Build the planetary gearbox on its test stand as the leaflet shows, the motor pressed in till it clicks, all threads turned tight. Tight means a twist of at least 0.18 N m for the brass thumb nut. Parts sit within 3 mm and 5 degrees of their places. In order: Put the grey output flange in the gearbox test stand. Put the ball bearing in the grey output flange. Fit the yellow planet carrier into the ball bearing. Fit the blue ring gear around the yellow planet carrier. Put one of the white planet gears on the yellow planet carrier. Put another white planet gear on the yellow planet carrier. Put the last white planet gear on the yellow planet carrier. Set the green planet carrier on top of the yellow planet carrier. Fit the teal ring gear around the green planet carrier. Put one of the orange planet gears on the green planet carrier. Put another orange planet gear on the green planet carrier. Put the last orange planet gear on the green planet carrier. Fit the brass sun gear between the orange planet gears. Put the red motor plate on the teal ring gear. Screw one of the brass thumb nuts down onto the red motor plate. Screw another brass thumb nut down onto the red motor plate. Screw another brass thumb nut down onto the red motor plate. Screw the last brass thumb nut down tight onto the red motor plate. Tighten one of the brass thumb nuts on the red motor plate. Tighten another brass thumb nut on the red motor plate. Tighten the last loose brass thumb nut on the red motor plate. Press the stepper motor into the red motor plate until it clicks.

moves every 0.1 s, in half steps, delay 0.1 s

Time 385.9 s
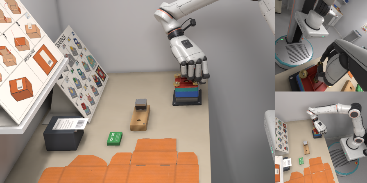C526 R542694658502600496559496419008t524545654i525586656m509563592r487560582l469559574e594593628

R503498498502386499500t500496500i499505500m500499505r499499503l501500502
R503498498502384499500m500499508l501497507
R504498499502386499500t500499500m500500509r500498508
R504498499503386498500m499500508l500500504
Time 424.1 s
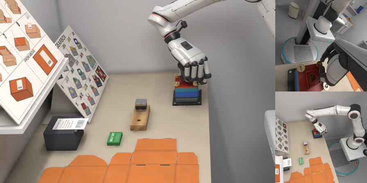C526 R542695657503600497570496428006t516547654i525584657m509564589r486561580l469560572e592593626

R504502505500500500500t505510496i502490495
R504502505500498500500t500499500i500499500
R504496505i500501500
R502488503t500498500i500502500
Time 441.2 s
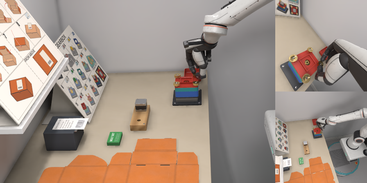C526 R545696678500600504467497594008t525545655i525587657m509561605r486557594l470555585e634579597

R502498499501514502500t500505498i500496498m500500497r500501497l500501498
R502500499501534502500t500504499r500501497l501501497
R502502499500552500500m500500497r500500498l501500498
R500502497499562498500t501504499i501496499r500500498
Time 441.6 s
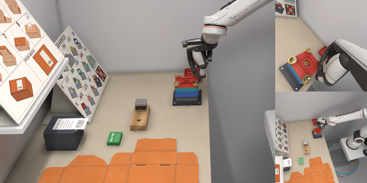C526 R545695678499600504478495597007t524545654i525586656m509562603r486558591l470556583e633579597

R498502497499564498500i501496499m500500498l500500499
R498502497499564498500t502506498i501495498r500501498l500500498
R499502498499562498500m500500498
R500502497499562498500t502507497i501493497r500501498
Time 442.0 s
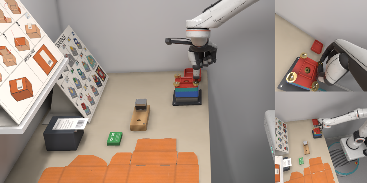C526 R545695678500600504525496597006t523546654i526585656m509562600r486558589l470556581e622580603

R499502498499564498500
R497502500498564497500t504509497i501492497m500500499l501501499
R497502500498556497500m500501498r500500499
R497502500499534498500
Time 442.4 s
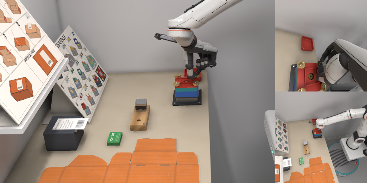C526 R546695677502600504566496575006t522546654i526584656m509562599r486558588l470556579e608583609

Rt505510496i502491496r500500498l500500499
hold
Rt505511495i501490495m500500499l500500499
R500504500497506500500
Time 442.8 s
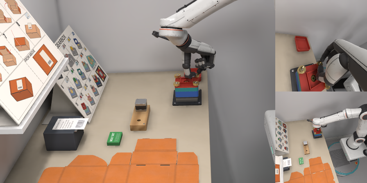C526 R545695677503600503577495564006t522546654i526584657m509563597r486558586l470557578e604584611

R500502500498530501500t505513495i501489495m500500498r499501499l500500499
R498502501500554500500
R497502502499564498500t505514494i502488494r500501498
R498502501497560500500
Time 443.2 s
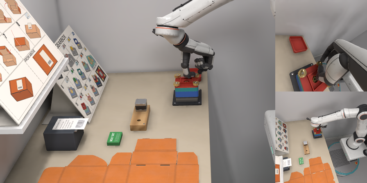C526 R545695677504600503588496547006t522546654i525584657m509563595r486559585l469557577e599587614

R498504501498536501500t507515493i502487493m500500499l501501499
hold
Rt509516493i503486493m500500498r499500499l501501499
hold
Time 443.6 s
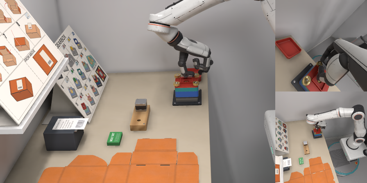C526 R545695676504600501598496521006t520546654i525585657m509563594r486560584l470558576e594590619

R500504503498508501500t510518492i503485492r500500499l500500499
R500504503500532500500
R498504504499554498500t510519491i503484491m500501499r500501498l500500499
R499502506497564500500
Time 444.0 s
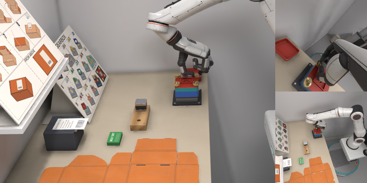C526 R545695675504600501600496506005t520547654i526584657m509563593r486559583l469558575e593591620

R500502510498560501500t510519491i503483491m500501499l501501499
R502502509498536501500t512520491m500500499
Rt514520490i502482490r500500499l501501499
hold
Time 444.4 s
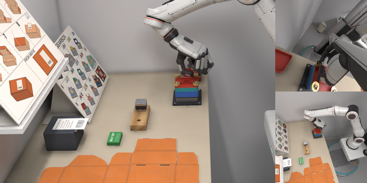C526 R544695675504600498596495473005t517547654i527584656m509564592r486560581l469559574e589595627

Rt514522489i502481490m500500499r500501499l500500499
Rt510516493i501486493
R503502510500500500500t503505498i501496498r499500500
R503500510500498500500t500499500i502501500m500500501r500499501l500500501
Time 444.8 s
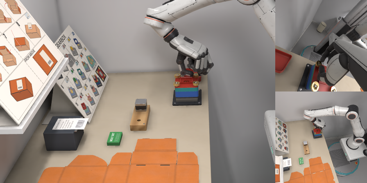C526 R544695675504600498596495473005t518547654i525584656m509563591r486561581l469559573e589595627

R503492510t500498500i501502500
R503482508t501497500i501502500
R499474498500492503500t500497500i500503500l501500500
R492476493500476500500t503496500i499506500m500499506r500499503l501500502
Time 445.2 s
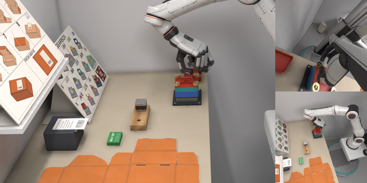C526 R544693677504600498597496475008t518545654i527586656m509563592r486560582l469559574e589595627

R486486488500456500500t505497500i498505500m500498510l501497507
R481496482500438500500t505498501m500499510r500498509l500498505
R476498478502422499500m500500507l500500504
R472498476503410500500t502500500i499500500m500500504r500499507l501500502
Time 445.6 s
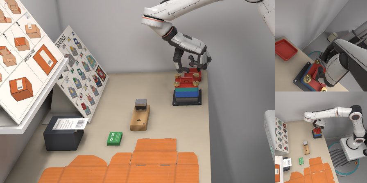C526 R541691674504600499599496512013t523542654i525591656m509562602r486558588l469557580e591592621

R469496473501404502500t501500500l501500502
R469496473501402502500t501500500r500500502l500500502
R469498473501400502500m500500501r500500501l500500502
R471498475501400502500
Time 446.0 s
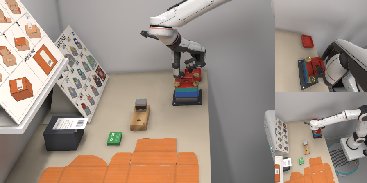C526 R534691669504600503565496575013t524542655i524591656m509561605r486557593l469557582e601585610

R472496476501402502500l501499501
R472496476500406503500l501499501
R475498477500418503500
R481500482500434503500l500499501
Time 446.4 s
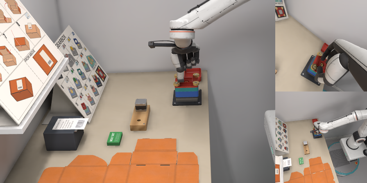C526 R527691664502600504500496600013t524542655i524591656m509561605r486557593l470556584e618580603

R486508488500454503500
R492516493499470506500
R498520497499486506500
R502518499500496503500t500503500i500497500
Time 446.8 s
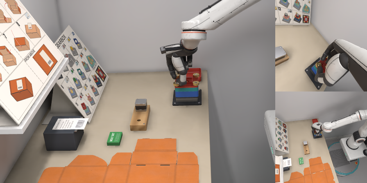C526 R524693661500600504468496595013t524542655i524591656m509561605r486557594l470555585e625579601

R500514500t500505500i500495500
R501506502i501495500
Rt500503500i501495500
Rt500498500i500499500
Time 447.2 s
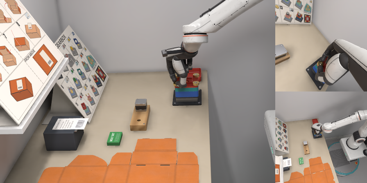C526 R524696661499600504468496595007t524545655i525587657m509561605r486557594l470555585e625579601

R500500500500504500500t500502498i500497498m500500499r500500499l501500499
R502500499500514500500t500504498i500495498m500500497r500500497l501501498
R502500499500534500500l500501497
R502500499500552500500m500500497
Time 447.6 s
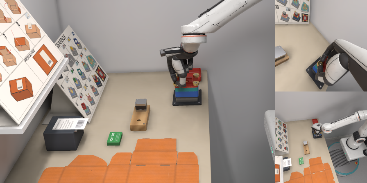C526 R524695661499600504475496597006t524546654i525586656m509561603r486557592l470556583e624580601

R500502497500562500500t501503499r500500498
R500502497499564498500t502504498m500500498l501500499
R499502498499562498500t502506498i501495498r499501498
R499502498499562498500i501494498m500500498l501500498
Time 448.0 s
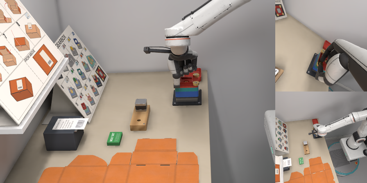C526 R524695661500600504521496598006t524546654i525585656m509561601r486557590l470556581e612581603

R499502498499562498500t502507498r500501498
R499502498499564498500t502508497i501493497m500501498
R499502498499564498500t502509497i501492497
R502502499499556498500
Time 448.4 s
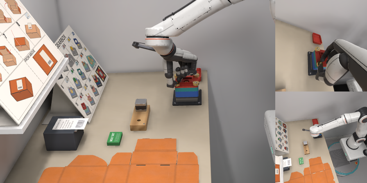C526 R524695660502600504563496577006t523546655i525585657m509562598r486558588l470556579e598586607

R502504499497534500500t504510496i502491496m500500499r499500499l500501499
hold
Rt505511496i502489495m500500498r500501498l500501498
R500502500
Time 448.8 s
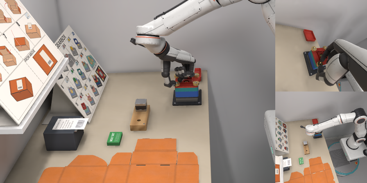C526 R524695660503600502578496563006t522546655i526585657m509562597r486558587l469557579e591590610

R500502500500506500500t504512495
R500502500500530500500t505513494i502488494m500500499r500500499
R500502500500554500500
R498502501499564498500
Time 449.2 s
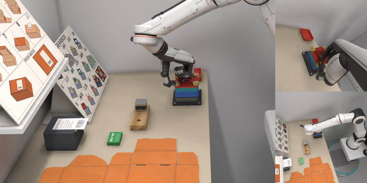C526 R524695660503600502586496550006t522547655i526585657m509562596r486559585l469557577e589591611

R498502501499558498500t506515494i502486493m500500499r499501499l501500499
R498502501498536501500
R501502502498514501500
Rt508516493i502484492m500500498r500501498l500500499
